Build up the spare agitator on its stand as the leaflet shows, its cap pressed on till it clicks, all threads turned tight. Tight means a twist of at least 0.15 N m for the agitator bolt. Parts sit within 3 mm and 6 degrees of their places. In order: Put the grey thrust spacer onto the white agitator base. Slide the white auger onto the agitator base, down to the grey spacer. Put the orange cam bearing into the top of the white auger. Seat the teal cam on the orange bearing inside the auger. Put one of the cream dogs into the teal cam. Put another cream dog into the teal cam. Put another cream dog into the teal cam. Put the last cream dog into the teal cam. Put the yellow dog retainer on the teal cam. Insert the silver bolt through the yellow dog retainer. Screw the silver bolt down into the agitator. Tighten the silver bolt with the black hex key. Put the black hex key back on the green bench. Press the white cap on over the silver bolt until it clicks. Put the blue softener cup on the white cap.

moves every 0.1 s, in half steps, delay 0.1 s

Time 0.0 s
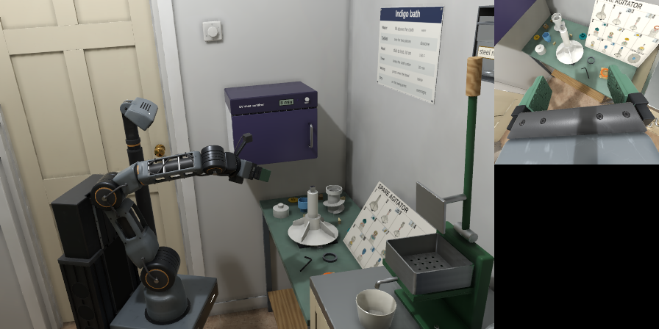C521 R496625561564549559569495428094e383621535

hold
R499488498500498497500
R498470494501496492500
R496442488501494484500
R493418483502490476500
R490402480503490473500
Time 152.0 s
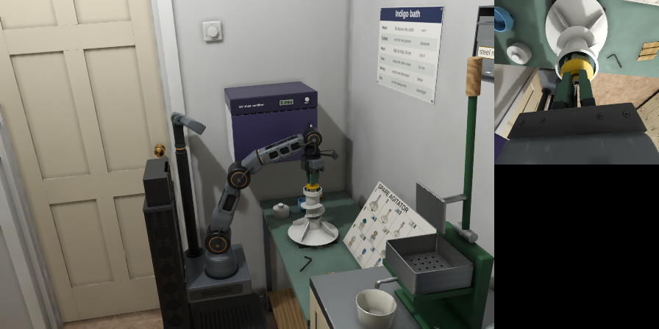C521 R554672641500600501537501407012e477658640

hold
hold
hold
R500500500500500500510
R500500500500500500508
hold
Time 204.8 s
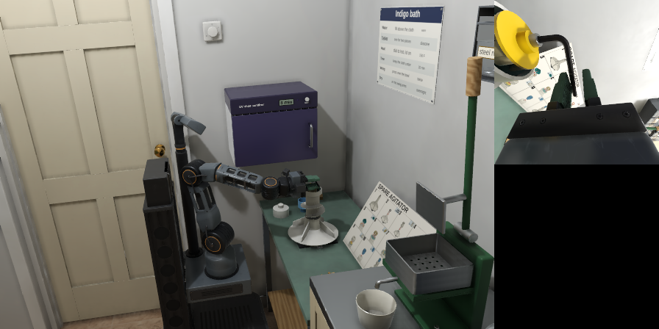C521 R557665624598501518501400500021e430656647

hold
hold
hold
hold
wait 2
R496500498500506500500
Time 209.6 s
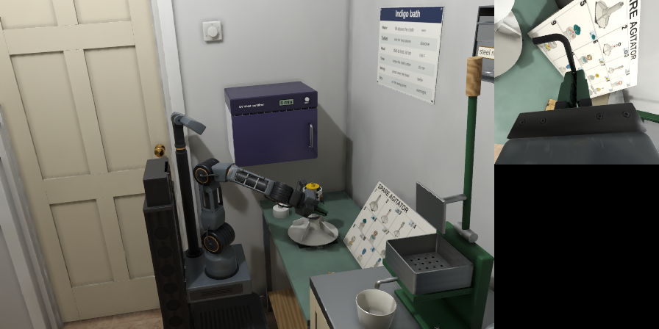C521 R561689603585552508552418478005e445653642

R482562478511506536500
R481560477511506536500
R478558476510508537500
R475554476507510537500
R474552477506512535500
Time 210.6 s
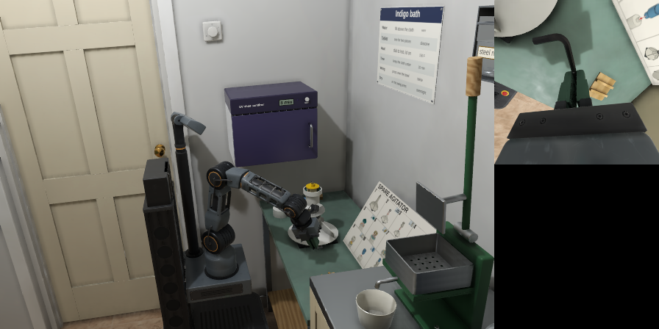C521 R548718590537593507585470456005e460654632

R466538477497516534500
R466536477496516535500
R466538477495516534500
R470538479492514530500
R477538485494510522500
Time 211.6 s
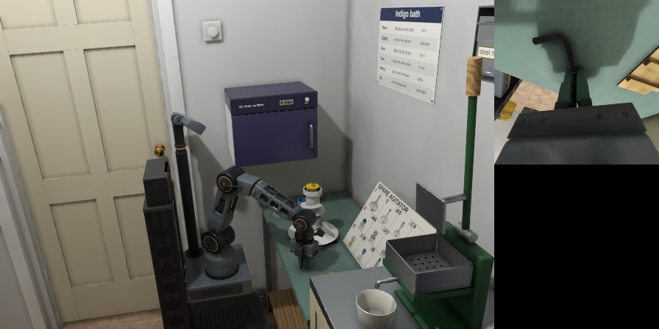C521 R536734583498600499581501441005e470657626

hold
R500498500500500500500
R499500498
R497508500
R497516500
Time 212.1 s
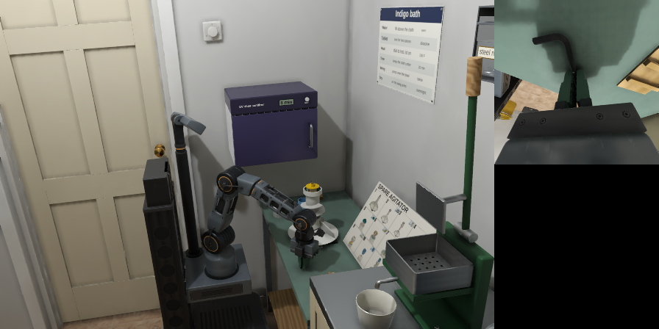C521 R536734583498600499581501441005e470657626

R497512500
hold
hold
R501500502
R501500502500500500516
R500500500
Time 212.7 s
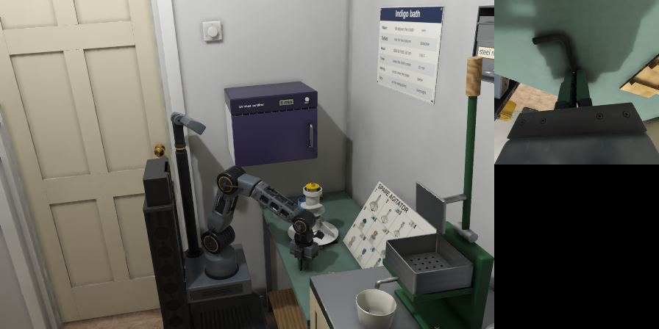C521 R536736583498600499581501441005e471657626

hold
hold
hold
hold
hold
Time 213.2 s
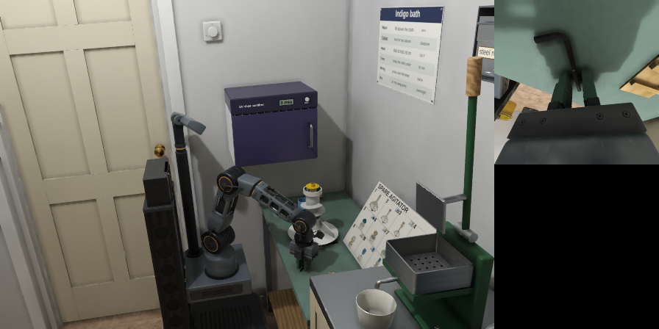C521 R536736583498600499581501441021e471657626

hold
R500482500500500500520
R498464504502500499500
R490448524506498495500
R484444549511494492500
R472452574516492488500
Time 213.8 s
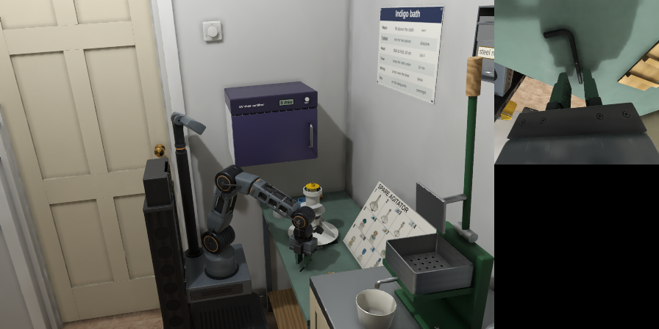C521 R535730585499600501581501442027e468656628

R465466592522490486500
R461472600525490484500
R461474603525490484500
R466476606527490486500
R471478607525488487500
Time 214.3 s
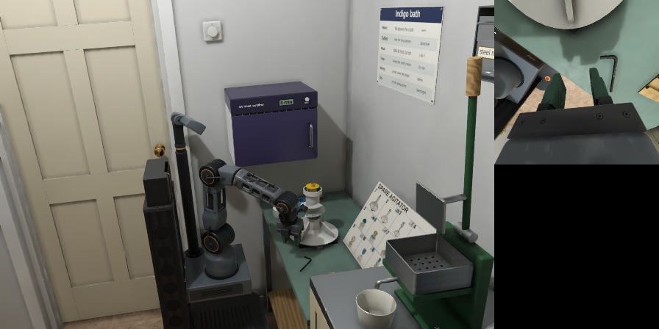C521 R526720608511597519586500449041e450653639

R480480608523490488500
R486482611523490488500
R495484612525490490500
R499486612525490490500
R503490614523490491500
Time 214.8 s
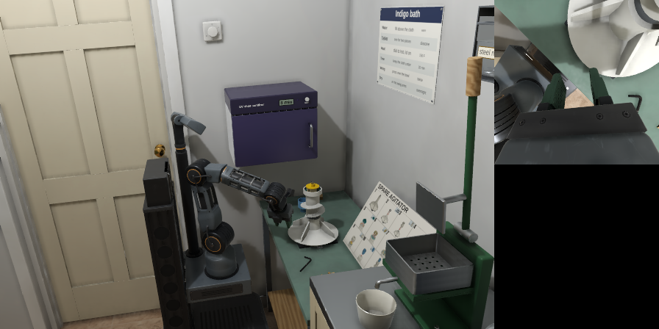C521 R521715637519589540590500457041e435654645

R503492614523492491500
R504492615525492490500
R503492614525490490500
R503490614526490491500
R500490613526490491500
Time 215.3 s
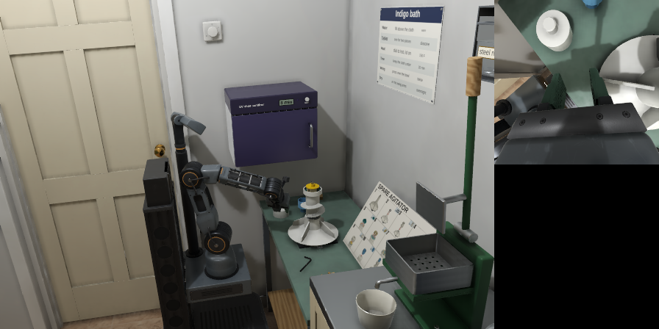C521 R522713666522577559594500465041e429656641

R500494609526492491500
R500498599523492494500
R499510570516494495500
R499518540510496497500
R502514516
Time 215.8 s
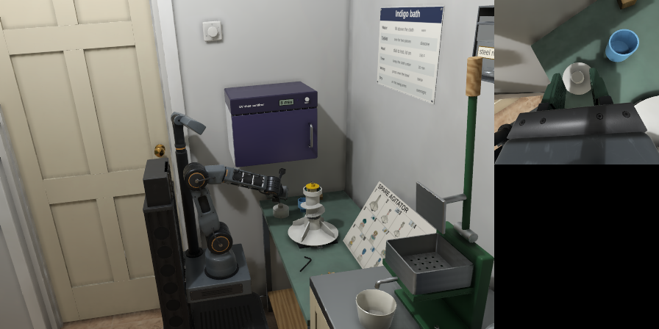C521 R522712692522563574596500472041e433655636

R502506506
hold
hold
R503514508
R505528514
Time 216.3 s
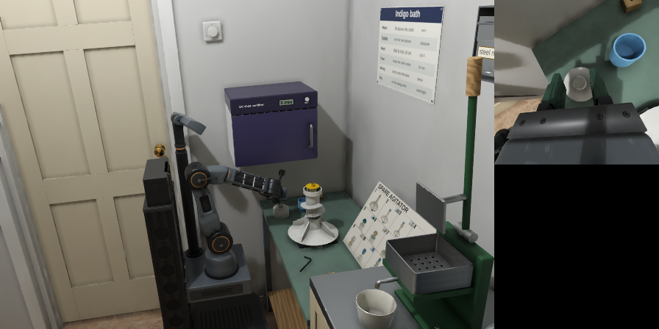C521 R522714694522561576596500473041e435654636

R505536516
R502534513
R503530508
R501524502
hold
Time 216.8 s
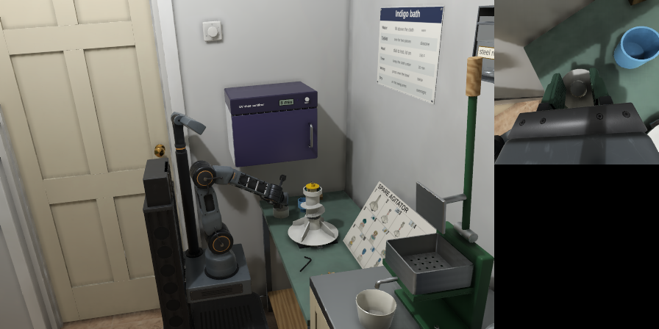C521 R523723697522562576596500473041e440653637

R500504500
hold
R500502500
R500502500500500500460
R500502500500500500460
R500502500500500500460
hold
R500502500500500500463
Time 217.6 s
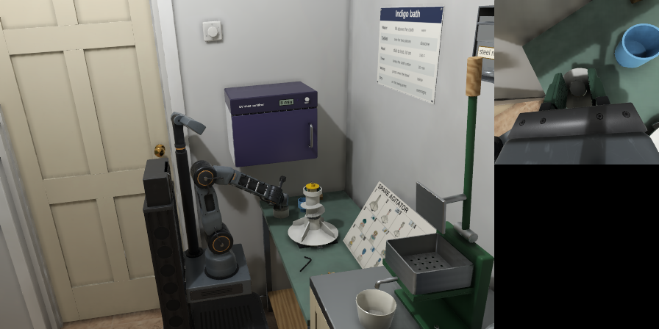C521 R523723697522561576596500473032e441653637

hold
hold
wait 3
R500484500
R503462493500502500500
R509438471500508500500
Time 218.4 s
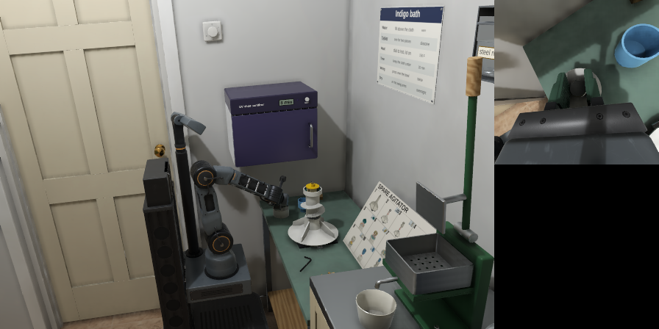C521 R523722697522561576596500472026e440654637

R519428444502514499500
R528430423502518499500
R536436413502522499500
R537430419502526499500
R537418431500526500500
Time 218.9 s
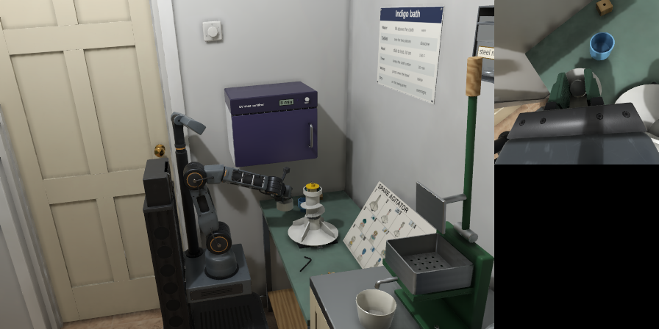C521 R528705682532560574592500460026e431655638

R535406450500526500500
R534398461500524500500
R529392469500524500500
R529392472500524500500
R528396467500524500500
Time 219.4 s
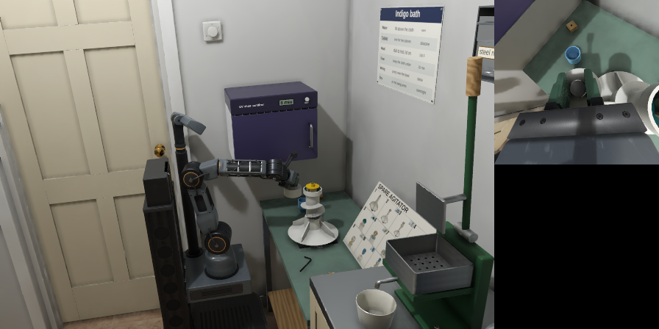C521 R537680669548559565581500441026e430655641

R532400459500524500500
R540412446500524497500
R548430433500526497500
R554458421500524500500
R556486420500520500500
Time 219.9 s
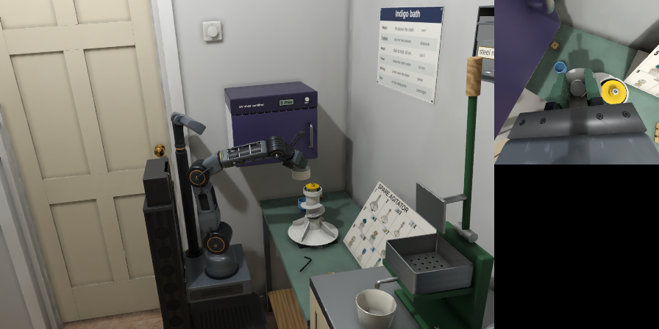C521 R547655656561559553566500425026e438654641

R543510437500514500500
R525518462500510500500
R511514485
hold
hold
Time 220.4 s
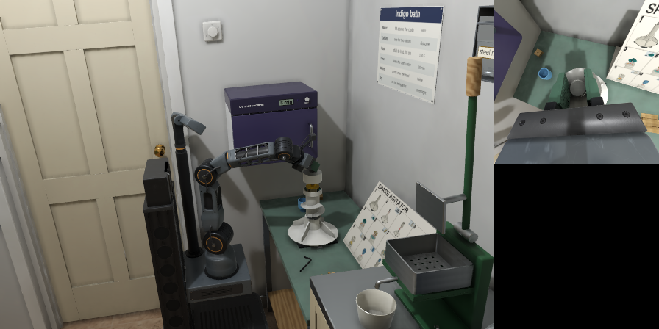C521 R556656643566559545556500417026e446653640

hold
R498516501
R498530501
R500536500
R500534500
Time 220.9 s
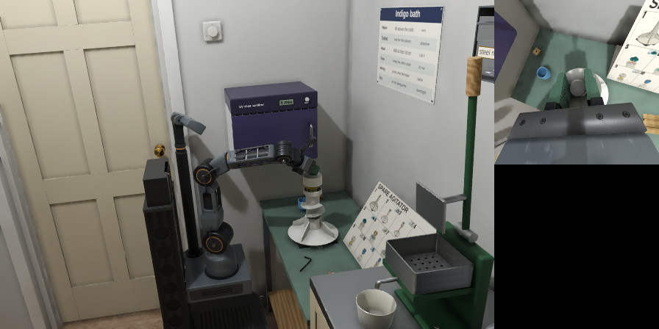C521 R556660643567559545556500417026e445653641

R500528500
R500520500
R500516500
R500516500
R501522502
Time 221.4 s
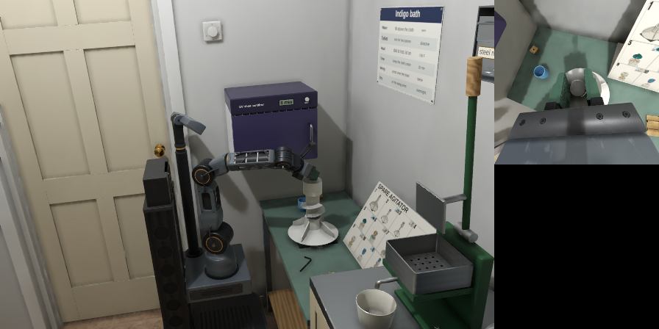C521 R556665643567559545556499417026e443653641

R503526500
R501526502
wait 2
R501518502
R501512502
R501504502
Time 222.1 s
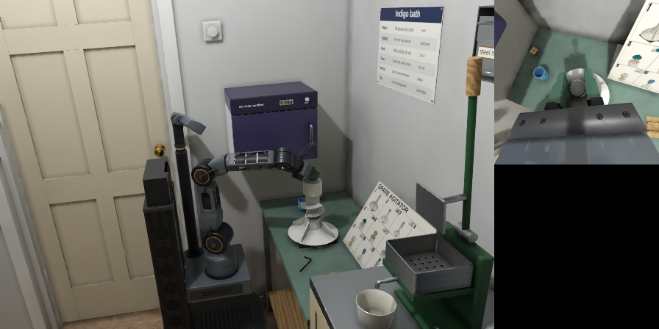C521 R556665643568558545556499417026e443653641

R501500502
R501498502
hold
R500498500
hold
R500498500498498501515
hold
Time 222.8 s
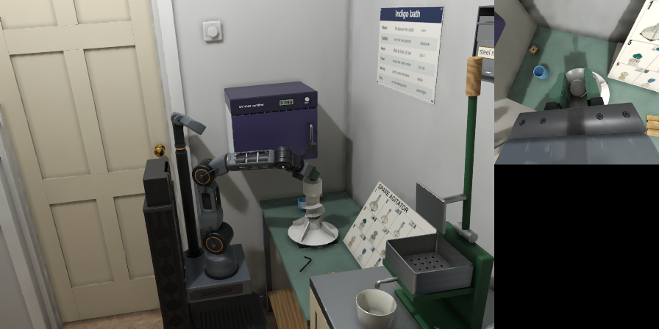C521 R556665643567559545556500417026e443653641

hold
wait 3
R500500500
hold
hold
R495484496500500500535
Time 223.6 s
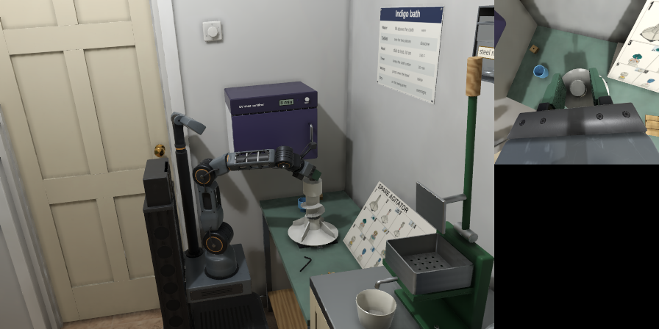C521 R556664643566560545557499418041e444653641

R484468495
R464458504498496501500
R445462520500490503500
R433482544498482504500
R428508564496476505500
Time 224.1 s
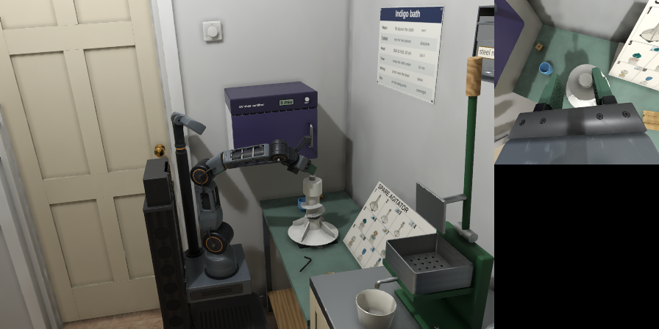C521 R549657644564560547559500420053e440653642

R437534577495474506500
R457554578496476505500
R482576567498480504500
R499592553498484501500
R507600544502488499500
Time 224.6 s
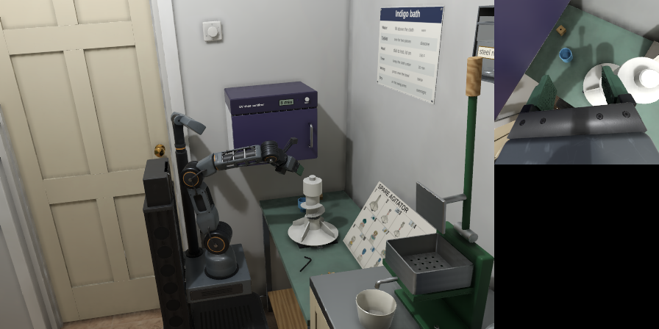C521 R536667662551565557574500433076e429655642

R509598540505492496500
R509598540506494495500
R512596543506496495500
R516590553506498495500
R521580564506496495500
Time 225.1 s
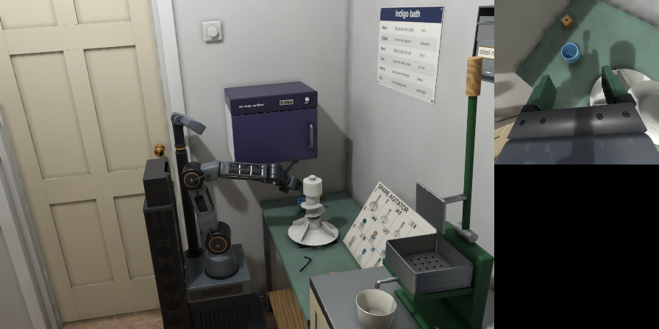C521 R538693674549561562579499439076e430655639

R529568575506494495500
R537556582503492498500
R541544581502490499500
R542534576500488500500
R531530554
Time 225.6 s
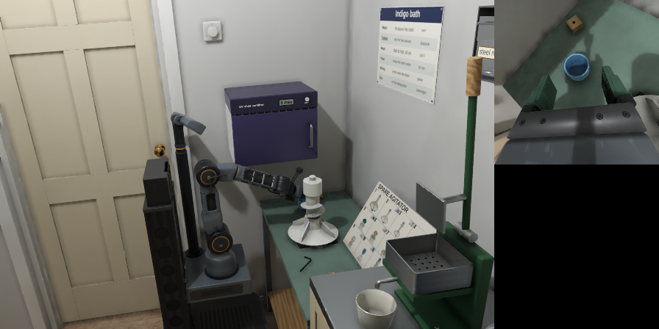C521 R546711693547558567582499443076e446653639

R518528532500496500500
R508514511
hold
hold
hold
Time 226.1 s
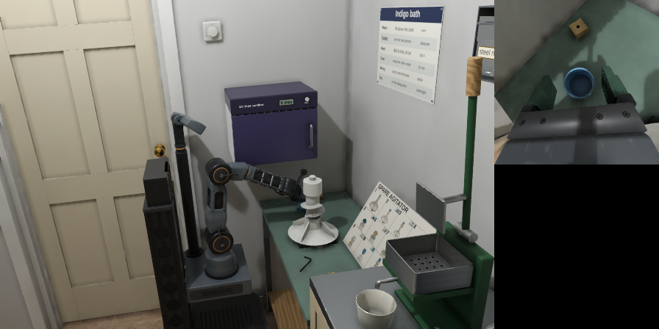C521 R551716700544558569585499447076e456653642

R505512506
R509526513
R509536513
R507534510
R504530505
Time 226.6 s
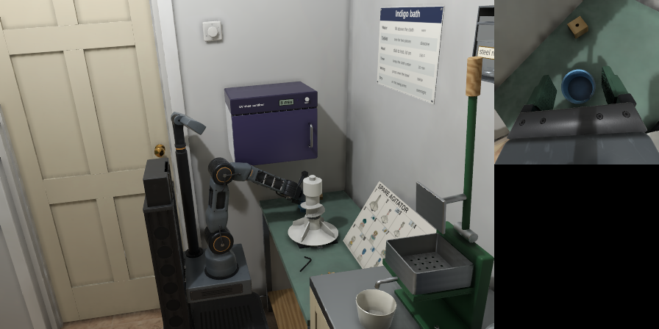C521 R552721702544558568585499447076e459654643

R501522504
R500512500
R500504500
hold
hold
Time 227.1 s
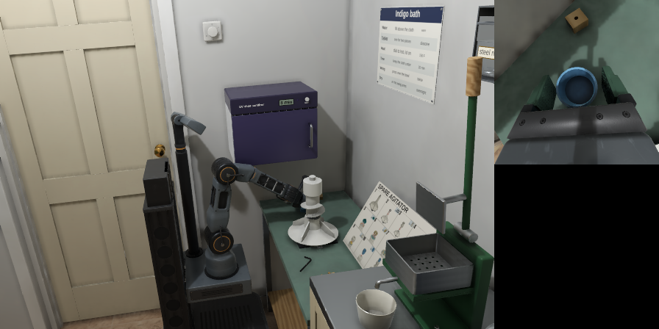C521 R552726703544558568584499447076e462654644

hold
R500500500500498500477
hold
R502500499500500500500
hold
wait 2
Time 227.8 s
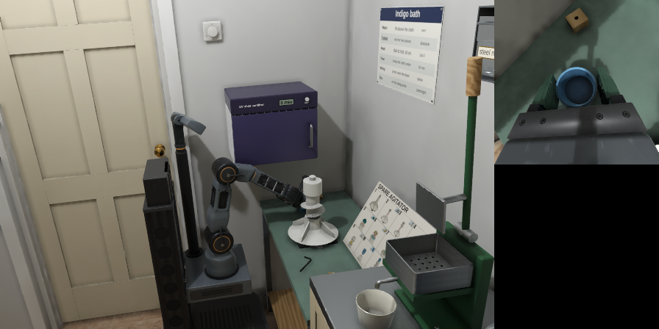C521 R553726703543558569585499447058e463654644

hold
hold
R500500500500500500495
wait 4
R498500501
hold
hold
hold
R499480498
R494458492500502500500
R481446470503506498500
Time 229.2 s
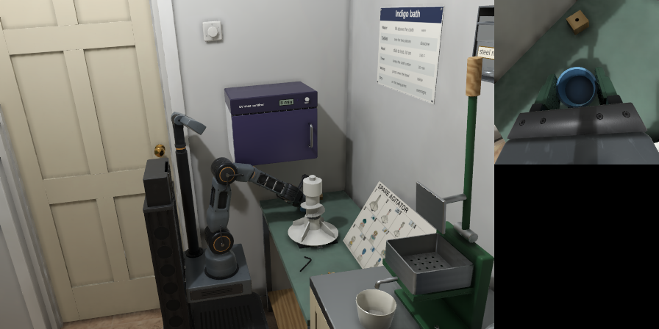C521 R552723703544558569585499447057e462654644

R465448444506508495500
R452456424508512494500
R451464415506514495500
R464452415504516499500
R481430425500514503500
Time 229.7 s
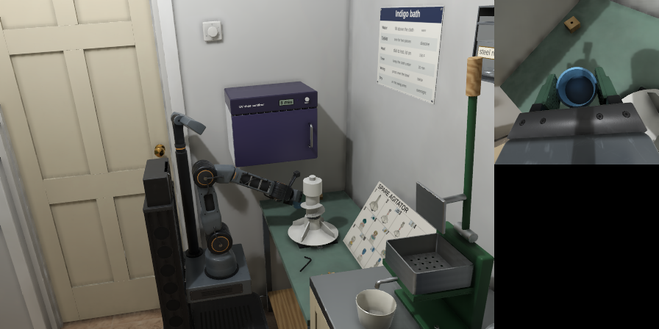C521 R542711686553552567579499439057e441653638

R495414439495512504500
R503404449494512505500
R508398457494510505500
R511396460495510504500
R506396464497510502500
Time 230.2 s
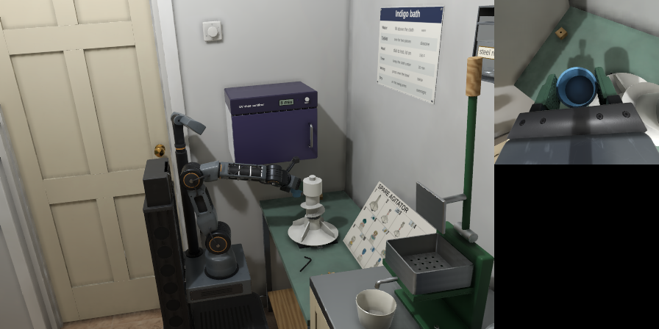C521 R542687672557556560572500431057e429656639

R501394464498512501500
R505396462498512501500
R512400455498512501500
R525412442500514500500
R538428433502514499500
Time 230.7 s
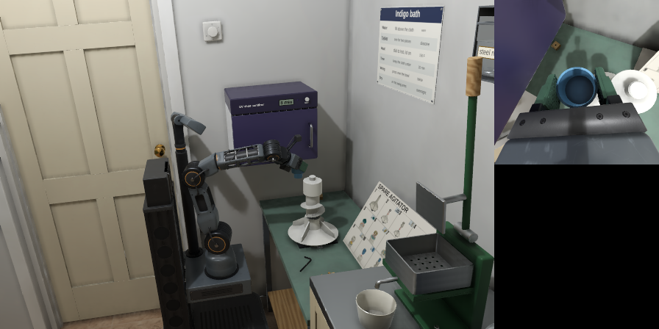C521 R544659661562558552565499424057e431655641

R551450426502512499500
R553470427499512498500
R543494444
R527510466500506500500
R513512483
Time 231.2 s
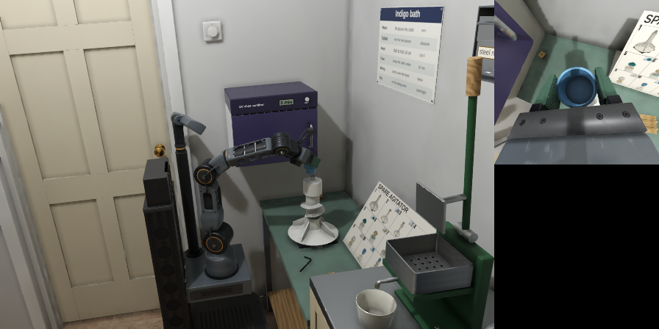C521 R555650644567558546557499418057e445653641

R505504496
hold
hold
R500508500
R500514500
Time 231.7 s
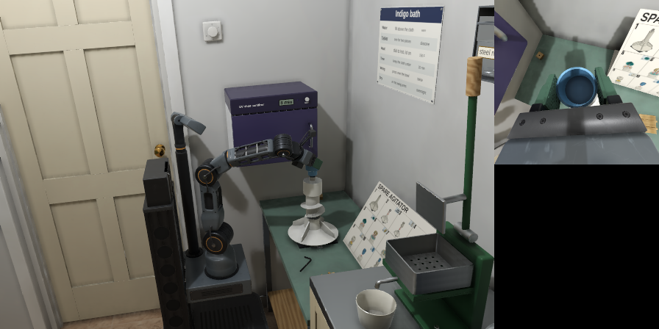C521 R556651643568558546556500417057e447653640

R498514501
R498510501
R500506500
hold
hold
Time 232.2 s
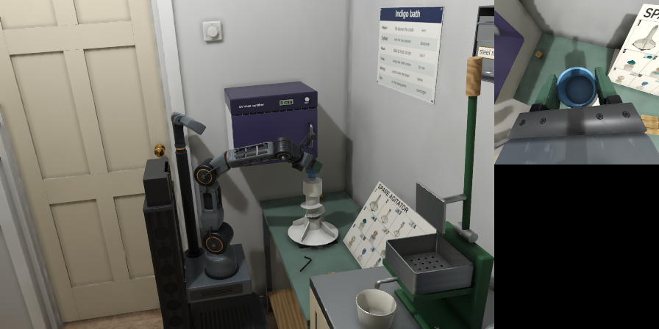C521 R556654643568558546556500417057e446653641

hold
R499512498
R499520498
R500516500
hold
R500502500
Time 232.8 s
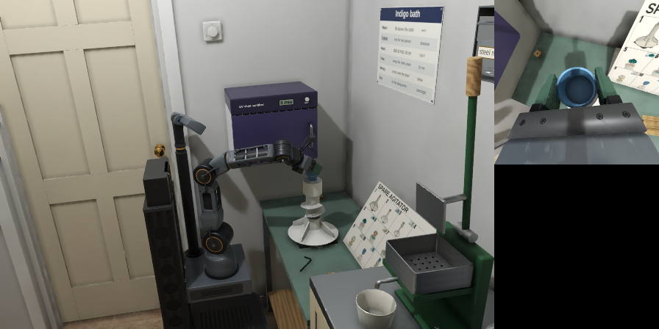C521 R556657643568558546556500417057e445653641

hold
R500500500500500500516
hold
hold
hold
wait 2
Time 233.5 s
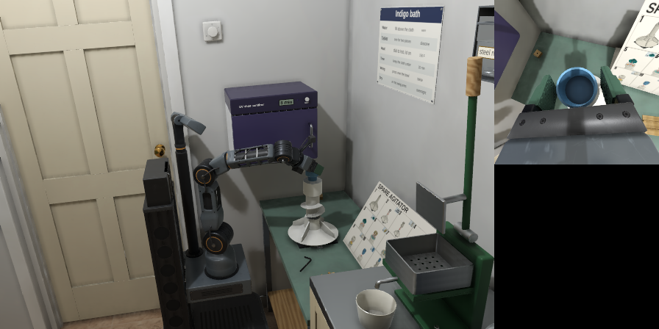C521 R556657643568558546556500417073e445653641

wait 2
R491486494
R482472488
R472464481
R465464476
R452462468
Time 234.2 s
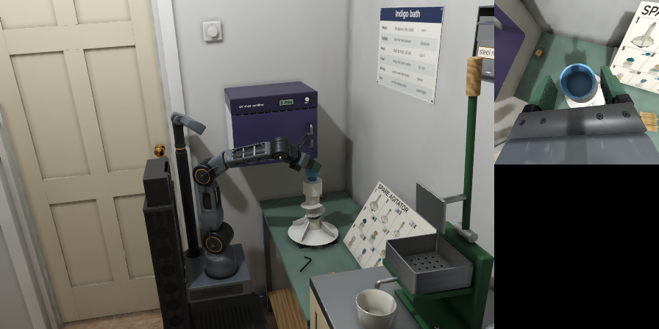C521 R553653641568558546556500417073e444653641

R443460462
R440460457
R442462461
R455470468
R468478479
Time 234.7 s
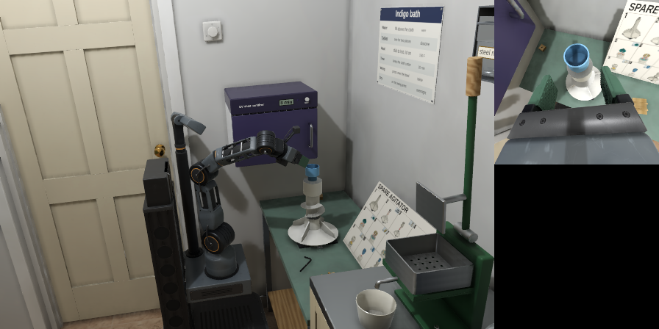C521 R538642631568557546556500417073e440654645

R485490489
R495496496
hold
hold
hold
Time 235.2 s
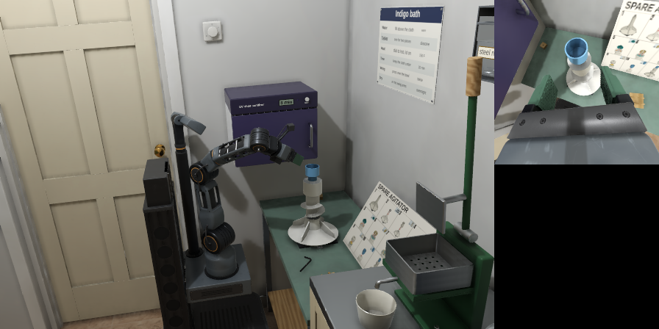C521 R534639628568557546556499417073e441654646

hold
hold
hold
hold
hold
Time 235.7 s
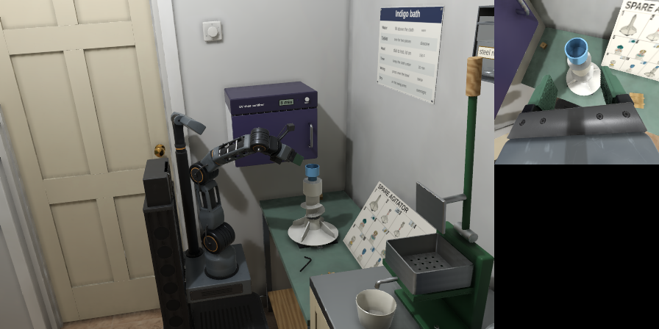C521 R534639628568557546556499417073e441654645

hold
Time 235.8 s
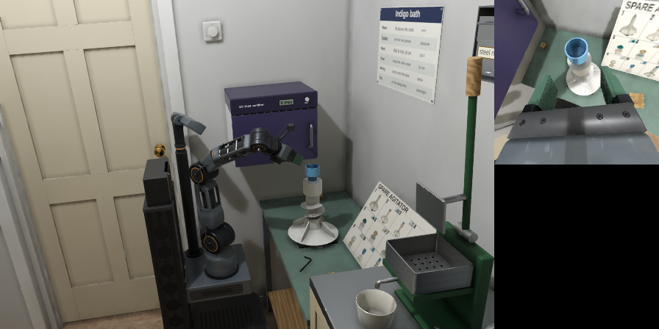C521 R534639628568557546556499417073e441654645

hold
hold
hold
hold
hold
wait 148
done
